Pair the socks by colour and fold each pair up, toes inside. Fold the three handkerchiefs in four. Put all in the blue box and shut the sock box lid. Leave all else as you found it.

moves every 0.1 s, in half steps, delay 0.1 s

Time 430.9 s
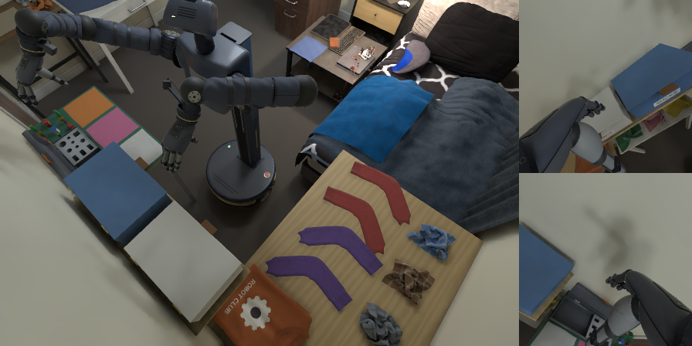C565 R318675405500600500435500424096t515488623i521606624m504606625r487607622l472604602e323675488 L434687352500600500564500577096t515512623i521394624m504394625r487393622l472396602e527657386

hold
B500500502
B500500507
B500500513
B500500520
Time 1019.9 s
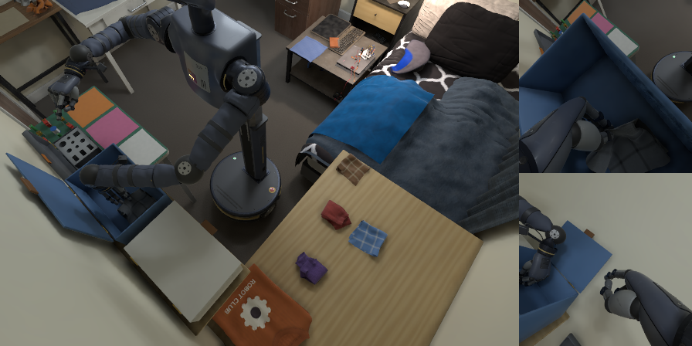C565 R319700404484579440480438424000t532578595i529609621m505540564r490537559l478537554e348702525 L364751340534588468566453441000t515460625i522448626m505450625r487453621l472451609e440693341

L496514505
L495512503
L495512503
L497512503
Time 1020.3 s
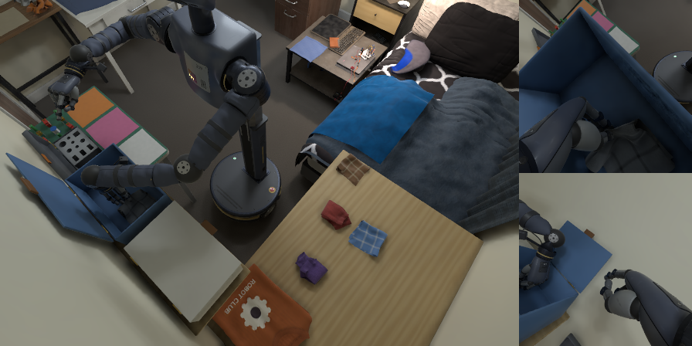C565 R319700404484579441480438424000t532578595i529609621m505540564r490537559l478537554e348702525 L363754341534588468566453441000t515460625i522448626m505450625r487453621l472451609e439694342

L497508503
L499504502
hold
hold
hold
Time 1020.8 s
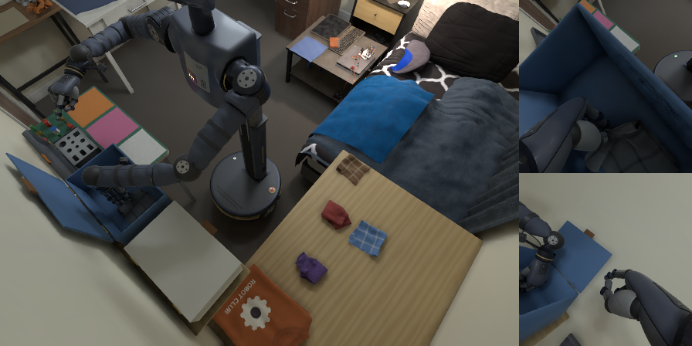C565 R319700404484579440480438424000t532578595i529609621m505540564r490537559l478537554e348702525 L362755341534588468566453441000t515460625i522448626m505450625r487453621l472451609e438694343

L502500501497508495500
L499502504492516491500
L498502506489518491500
L496502507489516491500t504464482m500509495
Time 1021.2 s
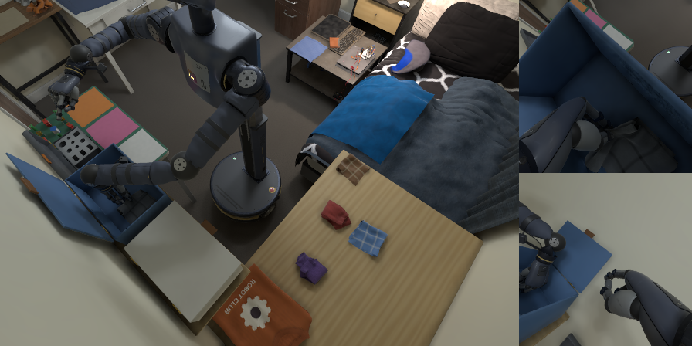C565 R319700404484579441480438424000t532578595i529609621m505540564r490537559l478537554e348702525 L362756342535585461557447437000t515460625i522448626m505450625r487453621l472451609e435693345

L496502507494510495500t503473488i497514494m499505497r500497501l500497500
L493502508498504499500t501488495i498506497m499501498r500495500l500495500
L495504506t500508499i499491499m500489500r500486500l500486500
L496502507t501502500i500498499m501496500r500495500l500495500
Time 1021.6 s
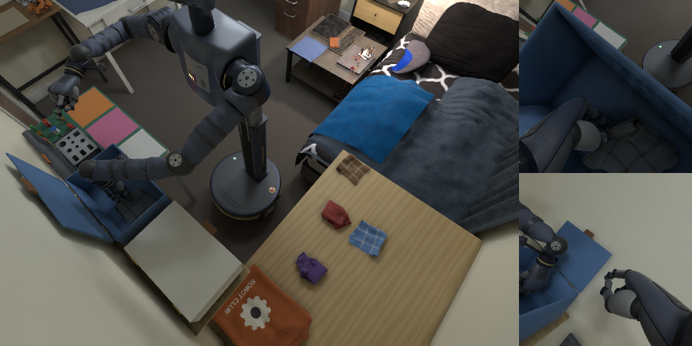C565 R319700404484579440480438424000t532578595i529609621m505540564r490537559l478537554e348702525 L361756343536583457553444436000t514459624i521446626m503448625r487449621l472447609e432693347

L496500507t501511500i500490499m501489500r500491500l500493500
L496498505t500513500i500489499m500489500r500491500l500491500
L497498503t500511500i500490500
L499498502r500493500l501492500
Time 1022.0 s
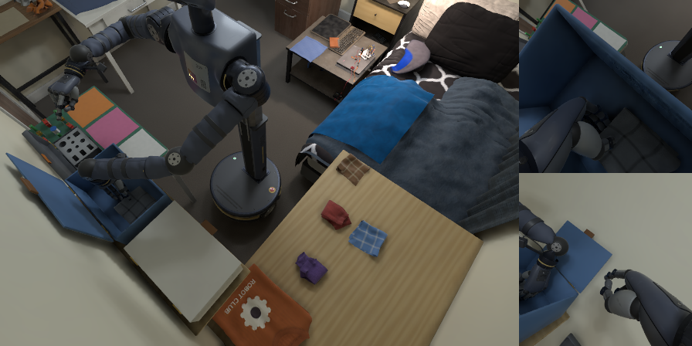C565 R319700404484579440480438424000t532578595i529609621m505540564r490537559l478537554e348702525 L360756344535583457553444436025t515473624i521433625m504433625r487435621l472433610e431693349

L493498505505498504500
L487496510508494507500
L485496511511492509500e503496497
L488492511514492512500
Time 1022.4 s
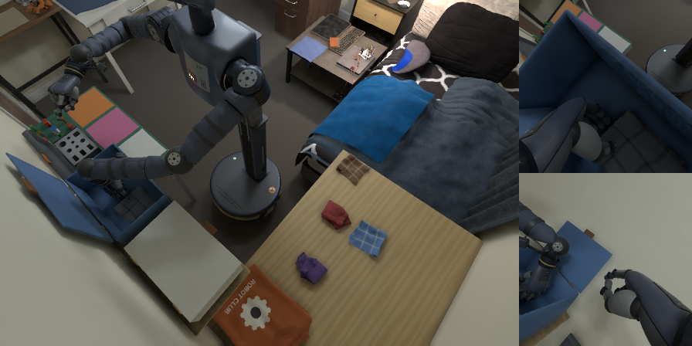C565 R319700404484579441480438424000t532578595i529609621m505540564r490537559l478537554e348702525 L358756346534586461557448436029t515475624i521432625m504432625r487431621l473429610e431693349

L493484505512492513500
L500480500512492513500
L501472498512492513500
L501468498512492510500
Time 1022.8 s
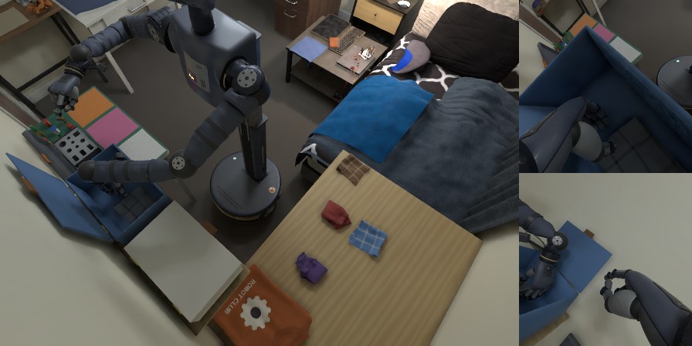C565 R319700404484579440480438424000t532578595i529609621m505540564r490537559l478537554e348702525 L357751347526593473566462435029t515475624i521432625m504432625r487431621l473429610e436693344

L501468498509494508500
L501470498508494507500t500501500i500499500m500499500r500499500l500499500
L503474497505494507500
L505474497505494507500
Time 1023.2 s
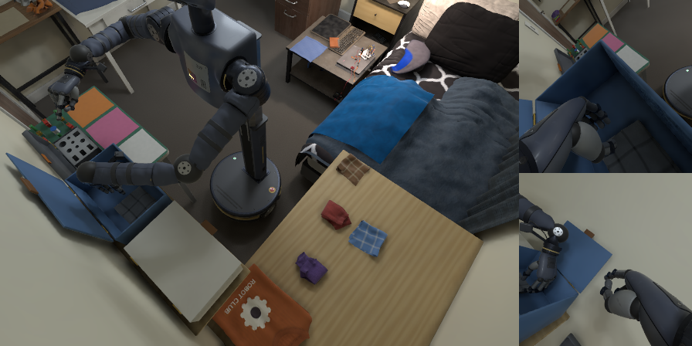C565 R319700404484579440479438424000t532578595i529609621m505540564r490537559l478537554e348702525 L357745347522595479571470437030t515476624i521431625m504431625r487430621l473429610e440693340

L508468494505492507500
L511462491506490508500
L513458490508490509500
L515456492509488511500
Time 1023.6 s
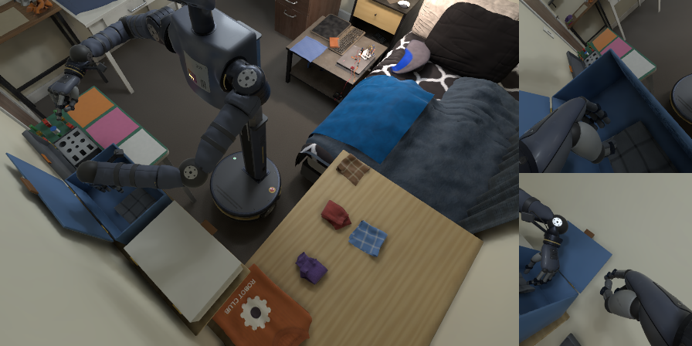C565 R319700404484579440480438424000t532578595i529609621m505540564r490537559l478537554e348702525 L358738346518597484576476440030t515476624i521431625m504431625r487430621l473429610e444692337

L516454490509486511500
L519454487509486511500t500504500i500496500m500496500r500496500l500495500
L519454487508484512500t500505500i500495500m500495500r500495500e542492476
L520454489510482513500e545492475
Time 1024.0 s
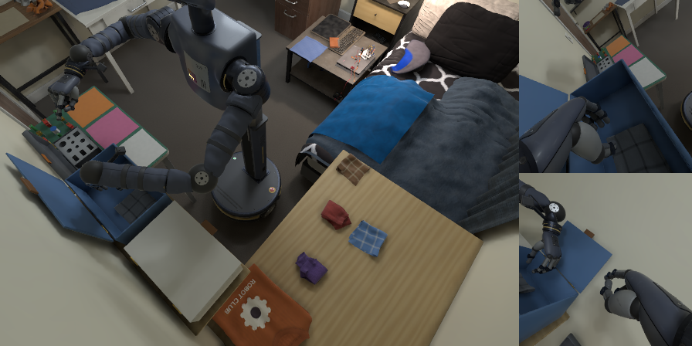C565 R319700404484579440480438424000t532578595i529609621m505540564r490537559l478537554e348702525 L362727343509599493585489449037t515479624i521427625m504427625r487427622l473425610e454691331

L523454488507480514500
L526458488505476512500
L526460488505474512500
L526462488505474512500
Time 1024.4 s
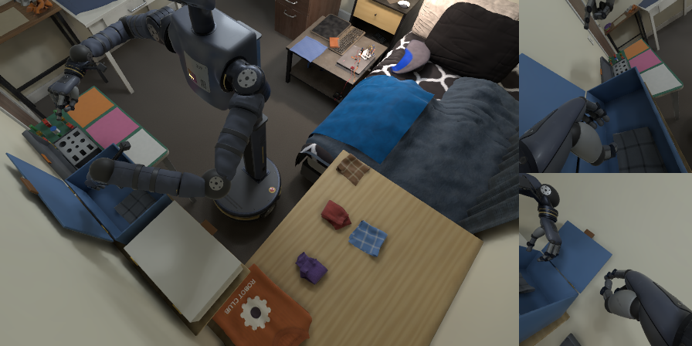C565 R319700404484579440480438424000t532578595i529609621m505540564r490537559l478537554e348702525 L366718341501600498592498462040t515481624i521426625m504426625r487425622l473424610e462690327

L525466490505474512500
L526470491504476511500
L525474490504480511500
L522478493502482510500
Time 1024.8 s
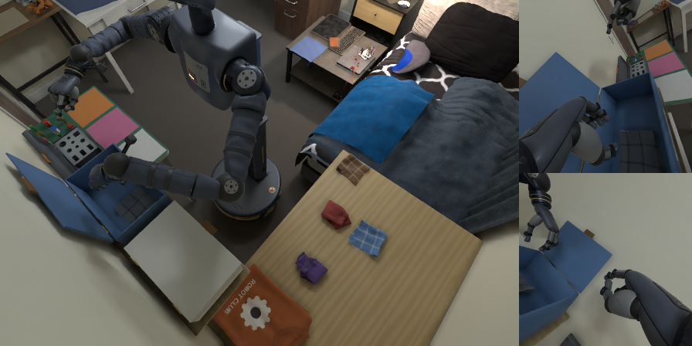C565 R319700404484579440480438424000t532578595i529609621m505540564r490537559l478537554e348702525 L372711339491600500598508480040t515481624i521426625m504426625r487425622l473424610e472691324

L518482494502484507500
L515486495503488505500
L508492497
hold
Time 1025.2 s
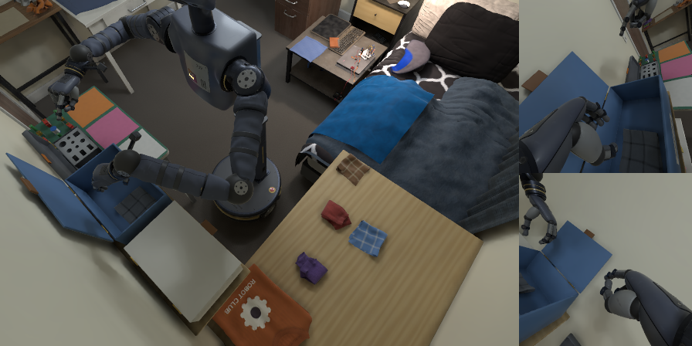C565 R320700404484579440480438424000t532578595i529609621m505540564r490537559l478537554e348702525 L375707338486599501599514491040t515481624i521426625m504426625r487425622l473424610e479691323

hold
hold
Rt500499502i499500500m500500501
Rt499485515i497499501m500499512r500498504l500500501
Rt494456530i495498502m500511541r499499528l502495511
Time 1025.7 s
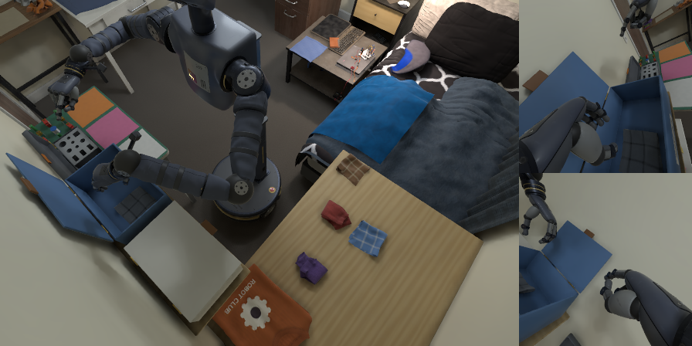C565 R319700404484579441480438424000t532577596i529610621m505540565r490537559l478537554e348702525 L375707338486599501599514490040t515481624i521426625m504426625r487425622l473424610e479691323

Rt489434528i494498502m499541556r498527557l500506540
Rt486429512i495496502m499564544r497564555l495540552
Rt488453499i497497501m499553518r498563530l494572531
Rt493475495l495555507
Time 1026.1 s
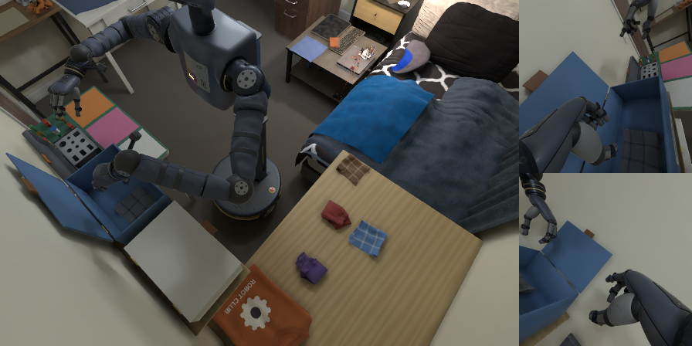C565 R319700404484579441480438424065t522513628i522607624m505577624r488563618l478545597e348702525 L375707338486599501599514490040t515481624i521426625m504426625r487425622l473424610e479691323

Rm500510499r500515498
Rr500509499l499507497
Rr500506499l500504498
Rl500503498
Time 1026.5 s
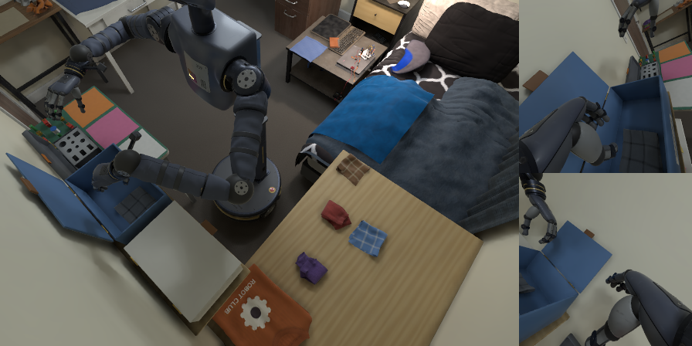C565 R319700404484579440480438424096t515488623i521606624m504606625r487604622l472601604e348702525 L375707338486599501599514490040t515481624i521426625m504426625r487425622l473424610e479691323

Rl500502499
hold
hold
R509502492501502498500 L513498498499498502500t500505500i500495500m500495500r500495500l500494500
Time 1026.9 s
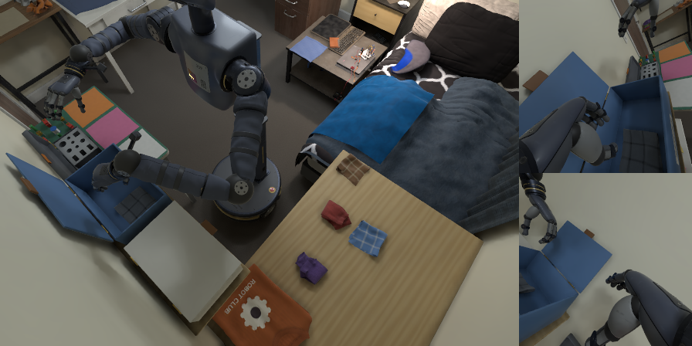C565 R319700404484579440480438424096t515488623i521606624m504606625r487607621l472604602e348702525 L375707338486599501599514490040t515481624i521426625m504426625r487425622l473424610e479691323

R518502482503504500500 L524494494499494502500
R525502474504504498500 L535490490500492503500
R532504469504504498500 L540490487500492503500
R536506465504506498500 L544490488500492503500
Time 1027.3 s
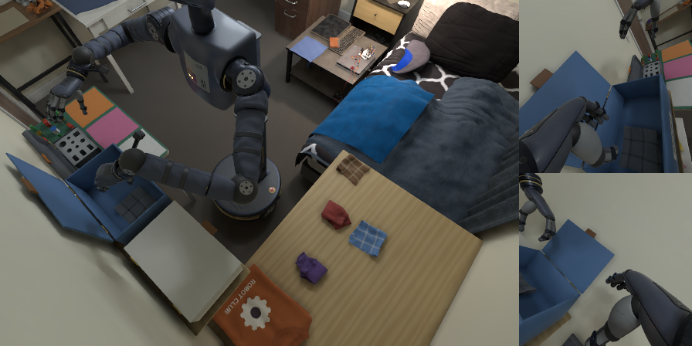C565 R323701400483580443477440423096t515488623i521606624m504606625r487607621l472605602e346708518 L381706336484599500599516495049t515485624i521421625m504421625r487420621l473418610e487690322

R538504462507508498500 L547488488502492504500
R538504459507508498500 L551486486502490504500
R539504457507506498500 L554486486499490504500
R542506457507506498500 L557486486499490504500
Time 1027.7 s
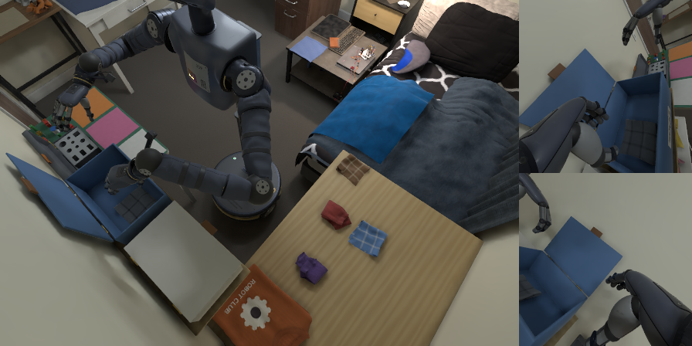C565 R330702392481583447472444422096t515488623i521606624m504606625r487607621l472605602e345714507 L390703334481598499598519501050t515485624i521421625m504421625r487420621l473418610e496690322

R544506458507508498500 L554486486500490503500
R540506460505508497500 L553486487500490503500
R535506462505506497500 L550486488502490504500
R534506466507506498500 L544488488500490503500
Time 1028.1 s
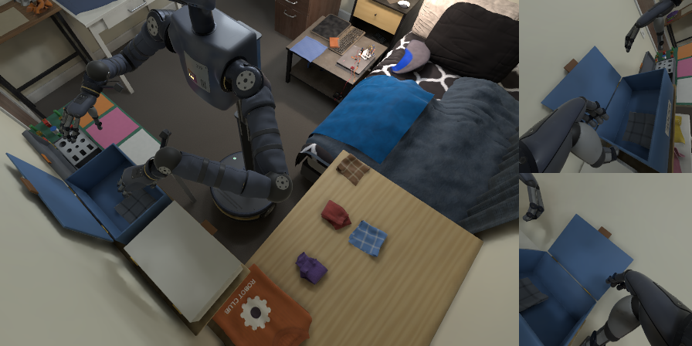C565 R339703383480586452467448421096t515488623i521606624m504606625r487607621l472605602e345721491 L402700330478598497597522509050t515485624i521421625m504421625r487420621l473418610e510687324

R532504469506504500500 L540490490500492503500
R526504472504504498500 L533490492500494503500
R518504479504504498500 L526492494500494503500
R509502489 L514496496
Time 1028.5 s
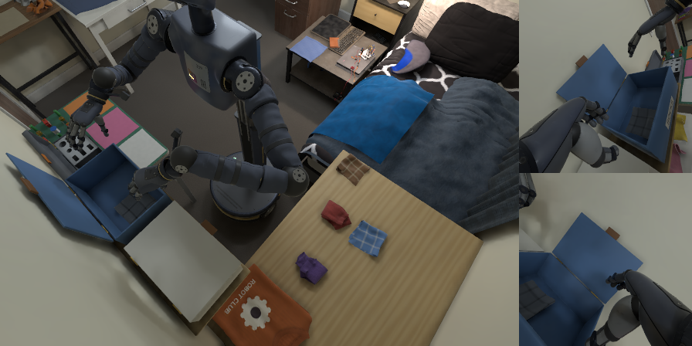C565 R346705376480588456463452420096t515488623i521606624m504606625r487607621l472605602e346724478 L411698328476597496596524515050t515485624i521421625m504421625r487420621l473418610e521684327

hold
L499500502
hold
hold
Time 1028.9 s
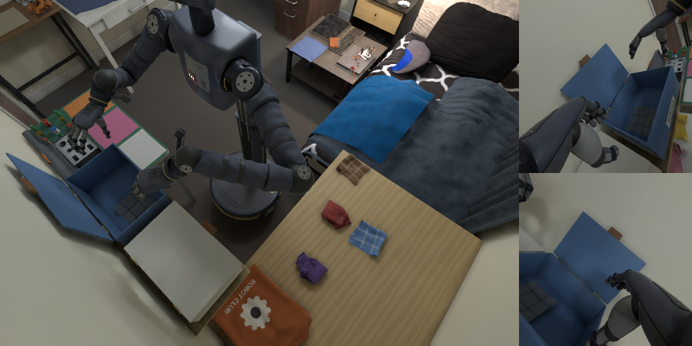C565 R347705375480588458462453420096t515488623i521606624m504606625r487607621l472605602e346724475 L412697328475597496595525516050t515485624i521421625m504421625r487420621l473418610e523683328

R503498500
L501500498
L503500497
hold
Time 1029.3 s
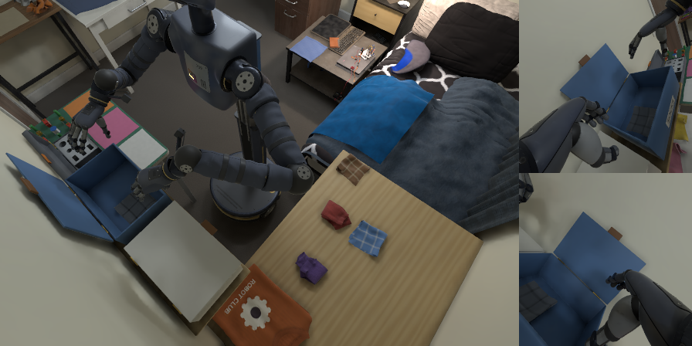C565 R348705375480588458462453420096t515488623i521606624m504606625r487607621l472605602e346724475 L413697327475597496595525516050t515485624i521421625m504421625r487420621l473418610e523683328

hold
hold
R500500500
Re505508497
Re527528484 Le500494497
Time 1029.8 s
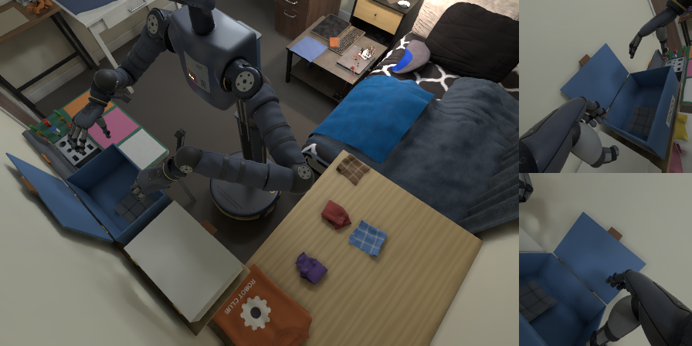C565 R348705375480588458462453420096t515488623i521606624m504606625r487607621l472605602e346724475 L413697327475597496595525516050t515485624i521421625m504421625r487420621l473418610e523683328

Re547544469
Re558548463
Re562544461
Re565540458
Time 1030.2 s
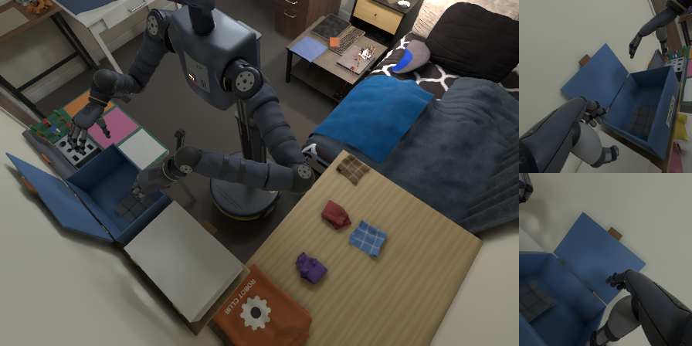C565 R348705375480588457462453420096t515488623i521606624m504606625r487607621l472605602e358734467 L413697327476597496595525516050t515485624i521421625m504421625r487420621l473418610e524682328

Re568536455
Re566530454
Re545516470
hold
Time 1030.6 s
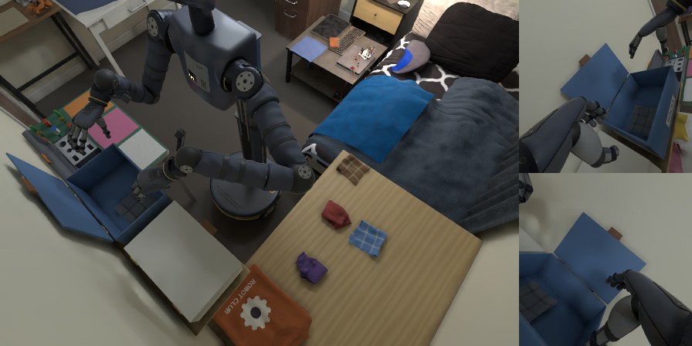C565 R348705375480588457462453420096t515488623i521606624m504606625r487607621l472605602e369739460 L413697327476597496595525516050t515485624i521421625m504421625r487420621l473418610e524682328

hold
hold
hold
hold
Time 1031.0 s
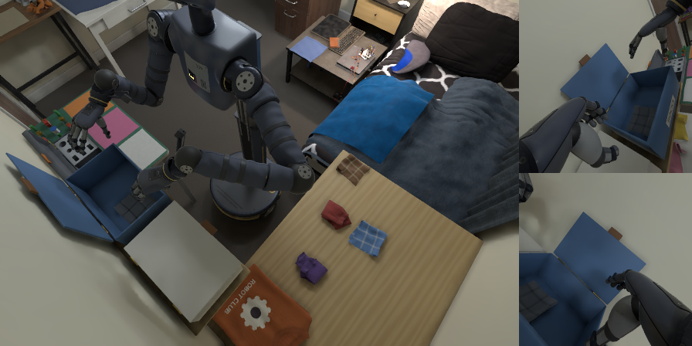C565 R348705375480588458462453420096t515488623i521606624m504606625r487607621l472605602e371740458 L413697327475597496595525516050t515485624i521421625m504421625r487420621l473418610e524682328

hold
hold
hold
hold
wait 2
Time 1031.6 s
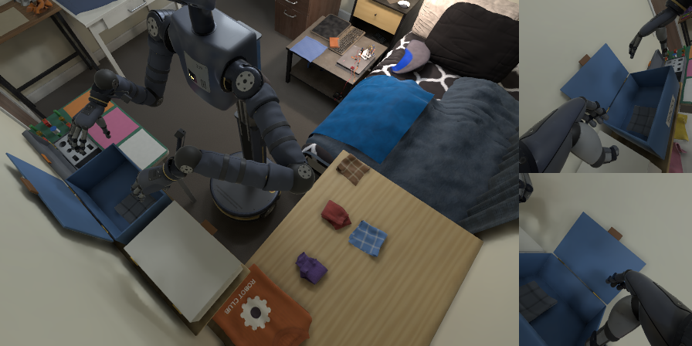C565 R348705375480588458462453420096t515488623i521606624m504606625r487607621l472605602e371740458 L413697327475597496595525516050t515485624i521421625m504421625r487420621l473418610e524682328

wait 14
B500500504
B500500511
B500500519
B500500525
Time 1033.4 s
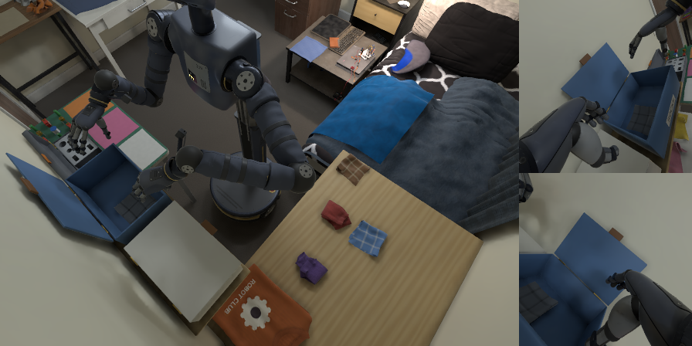C565 R348705373480588457463453420096t515488623i521606624m504606625r487607621l472605602e371740457 L414697327476597495595525518050t515485624i521421625m504421625r487420621l473418610e525682329

B500500531
B500500537
R501500498 B500500543
B500500548
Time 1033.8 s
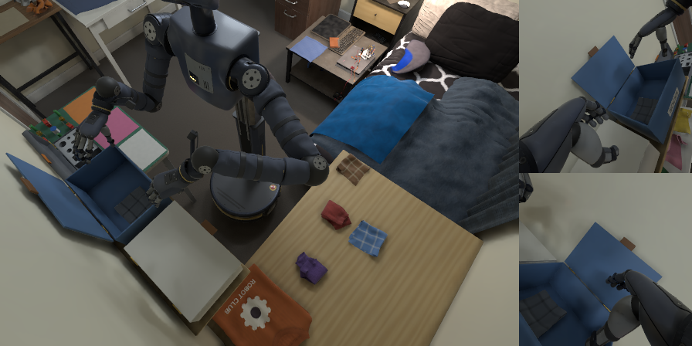C565 R356705363484588456471453417096t515488623i521606624m504606625r487607621l472605602e371740449 L426697323476597493593525526050t515485624i521421625m504421625r487420621l473418610e536682335

L503500500 B500500554
B500500559
B500500564
B500500567
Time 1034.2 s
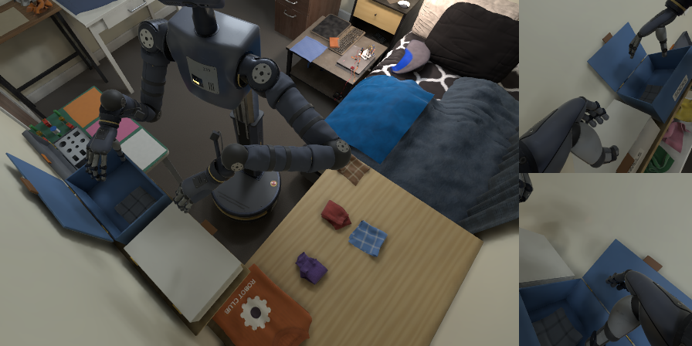C565 R375705345493588454487453413096t515488623i521606624m504606625r487607621l472605602e374740430 L451697319478597489587525543050t515485624i521421625m504421625r487420621l473418610e560682354

B500500571
R502500501 B500500575
L502498501 B500500578
B500500580
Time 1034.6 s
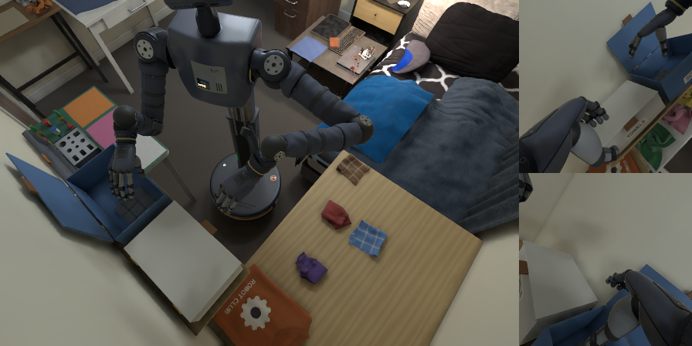C565 R401705329503588453507453412096t515488623i521606624m504606625r487607621l472605602e382740411 L481697320481597484575525561050t515485624i521421625m504421625r487420621l473418610e580682379

R502498501 B500500581
B500500583
L499500502 B500500584
B500500584
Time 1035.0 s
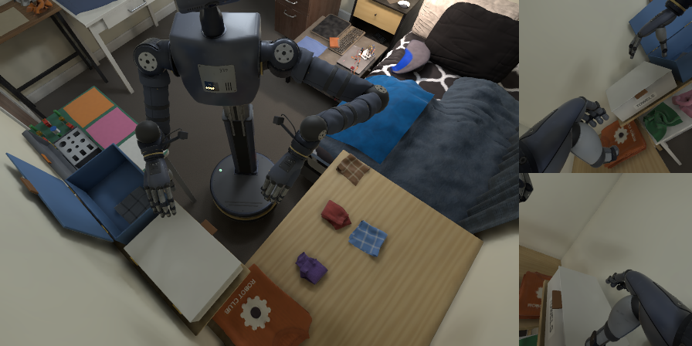C565 R434705318515588456528453416096t515488623i521606624m504606625r487607621l472605602e395740393 L514697329485597480557525578050t515485624i521421625m504421625r487420621l473418610e594682412

B500500583
B500500582
B500500581
B500500579
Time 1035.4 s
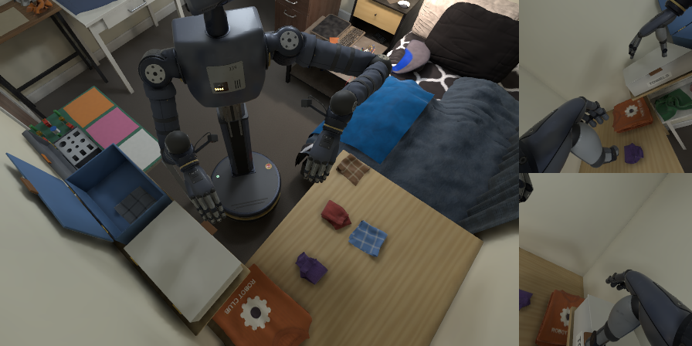C565 R465705316524588460546453425096t515488623i521606624m504606625r487607621l472605602e407740381 L540697344490597477539525589050t515485624i521421625m504421625r487420621l473418610e600682438

B500500576
B500500573
B500500570
B500500566
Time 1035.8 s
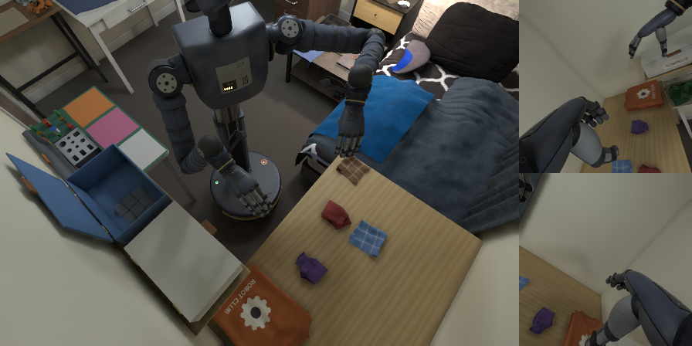C565 R500705322534588468564453439096t515488623i521606624m504606625r487607621l472605602e430740369 L565697369496597475514525596050t515485624i521421625m504421625r487420621l473418610e598682478

B500500561
R498500499 B500500556
B500500551
B500500545
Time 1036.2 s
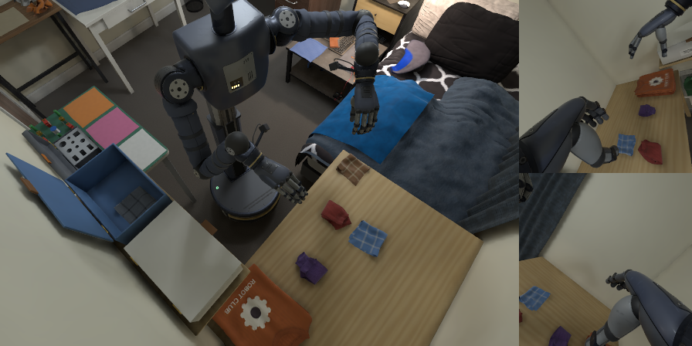C565 R521705330539588474573453451096t515488623i521606624m504606625r487607621l472605602e442740366 L578697387500597475498525597050t515485624i521421625m504421625r487420621l473418610e593682497

L497500497 B500500539
B500500534
R497500497 B500500528
B500500521
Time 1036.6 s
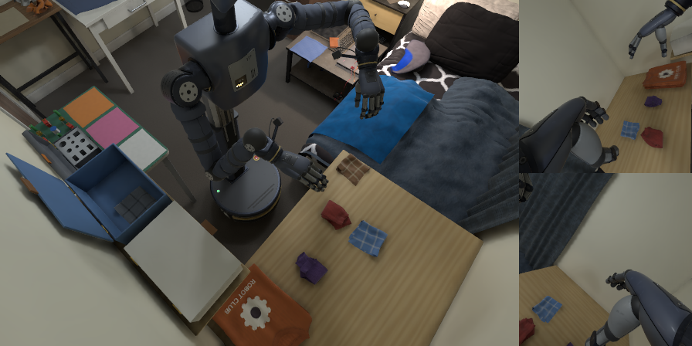C565 R536705338542588479579453460096t515488623i521606624m504606625r487607621l472605602e453740364 L585697402504597475486525596050t515485624i521421625m504421625r487420621l473418610e587682513

B500500513
R496500499 L500500497 B500500507
B502500502
R498500499 B511500500
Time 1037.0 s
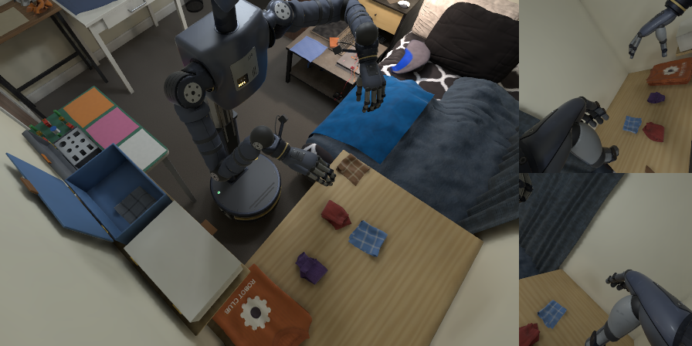C565 R541705342543588481581453464096t515488623i521606624m504606625r487607621l472605602e457740364 L587697408505597475482525595050t515485624i521421625m504421625r487420621l473418610e584682519

L500500497 B522500499
B534500499
B544500499
B552500499
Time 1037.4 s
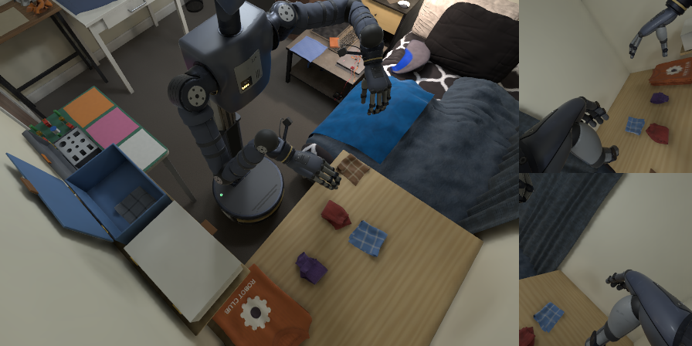C565 R548704335543588480580453464096t515488623i521606624m504606625r487607621l472605602e467740354 L594697401505597475482525595050t515485624i521421625m504421625r487420621l473418610e595682509

B558500499
B562500500
B564500500
B564500500
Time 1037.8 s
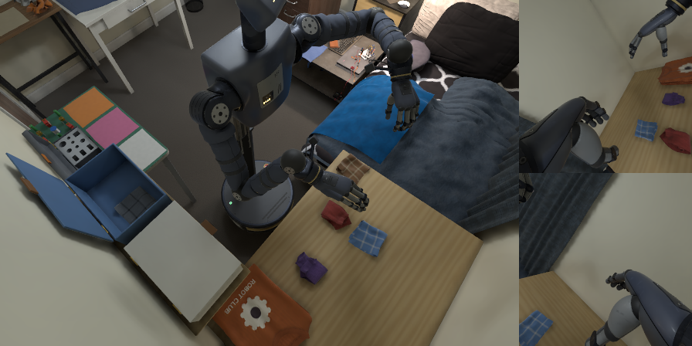C565 R566705319543588481580453464096t515488623i521606624m504606625r487607621l472605602e482740341 L612697385505597476482525595050t515485624i521421625m504421625r487420621l473418610e609682496

B562500500
B557500500
B549500499
B540500499
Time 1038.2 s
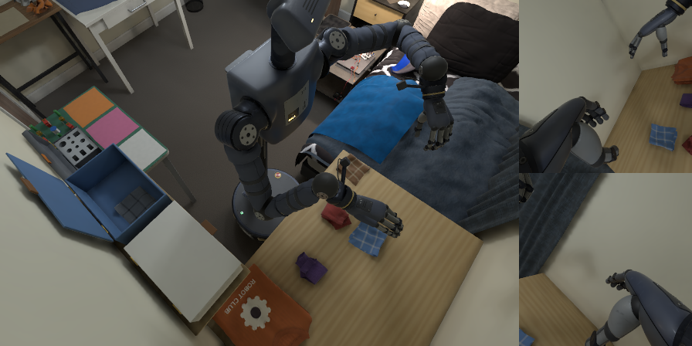C565 R586705301543588481581453464096t515488623i521606624m504606625r487607621l472605602e502740323 L633698366505597476482525595050t515485624i521421625m504421625r487420621l473418610e630682478

B531500500
B520500500
hold
hold
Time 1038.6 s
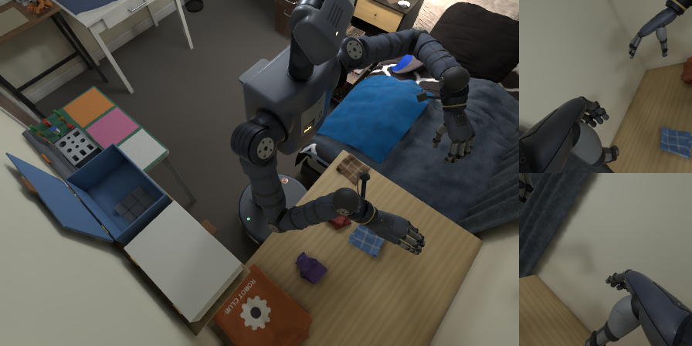C565 R597705291543588481581453464096t515488623i521606624m504606625r487607621l472605602e512740314 L643698356504597476482525595050t515485624i521421625m504421625r487420621l473418610e641682468

hold
hold
hold
hold
